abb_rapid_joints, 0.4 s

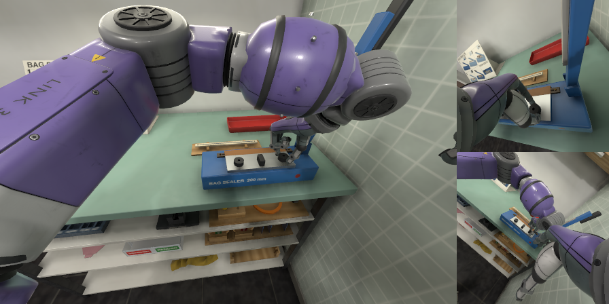R joints 63 145 13 132 -20 48 173, 338 -152 261, 0 -1 -100, 80 60 -1, 96, tips 15 -12 123, 21 106 124, 4 106 125, -13 107 122. L joints 147 8 -103 87 83 -107 130, 562 13 87, 0 0 -100, -55 -84 0, 11, tips 15 -28 124, 15 -65 125, 6 -44 64, -10 -42 57. Torso joints 244. Base. Head 22 37. Camera 214 32 339, 74 30 -61, 37 -93 0
T_ROB_R: MoveAbsJ [63.2,145.2,12.8,132.1,-19.7,48.1,172.6], vmax, fine, tool0;
T_ROB_R: g_MoveTo 96.0;
T_ROB_R: Set_thumb [15.0,-12.0,123.1];
T_ROB_R: Set_index [21.1,105.7,124.2];
T_ROB_R: Set_middle [4.0,106.3,125.3];
T_ROB_R: Set_ring [-12.5,106.7,121.6];
T_ROB_L: MoveAbsJ [147.4,7.6,-102.5,87.0,82.9,-106.6,130.4], vmax, fine, tool0;
T_ROB_L: g_MoveTo 10.8;
T_ROB_L: Set_thumb [14.5,-28.5,124.1];
T_ROB_L: Set_index [15.0,-64.8,125.2];
T_ROB_L: Set_middle [6.4,-43.7,64.1];
T_ROB_L: Set_ring [-9.7,-42.1,56.7];
Set_torso [243.7];
Set_base [0.0,0.0,0.0];
Set_head [21.8,37.3];

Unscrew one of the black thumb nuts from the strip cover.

T_ROB_R: MoveAbsJ [63.2,145.2,12.7,132.1,-19.7,48.0,172.6], vmax, fine, tool0;
T_ROB_R: Set_thumb [14.9,-12.0,123.1];
T_ROB_L: MoveAbsJ [148.1,6.0,-103.8,84.7,85.2,-107.4,132.5], vmax, fine, tool0;
T_ROB_L: g_MoveTo 16.1;
T_ROB_L: Set_thumb [14.4,-24.3,124.0];
T_ROB_L: Set_index [15.3,-69.0,125.2];
T_ROB_L: Set_middle [6.4,-43.8,65.1];
T_ROB_L: Set_ring [-9.7,-41.6,57.8];
